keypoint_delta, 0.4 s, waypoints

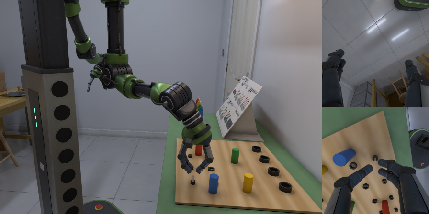R 114 371 642, 0 100 0, -94 0 34, 11, tips 0 -14 145, 12 14 146, -12 13 146. L -491 335 1744, 0 100 0, -70 0 -71, 126, tips 0 75 145, 12 -74 147, -12 -74 147. Base. Camera 433, 1 26 97, 100 -2 0

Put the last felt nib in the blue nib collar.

R500524500496500501505500498t500500500i500500500m500500500 L500500500500500500500499500 B500500500
